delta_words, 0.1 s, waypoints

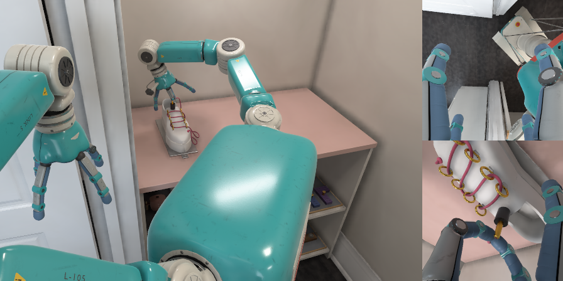R -111 615 1159, 39 91 11, -25 -1 97, 0, tips 0 -5 111, 80 0 120, 0 7 111, -80 0 120. L -224 408 438, 1 100 0, 39 -1 92, 126, tips 0 73 123, 73 0 123, 0 -73 123, -73 0 123. Base. Camera 761, 3 57 82, 100 -5 0

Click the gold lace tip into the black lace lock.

R down 11 away 1 tipright 1t500507497i496500502m500490496r504500502 L left 1 away 2 tipaway 0 B500500500
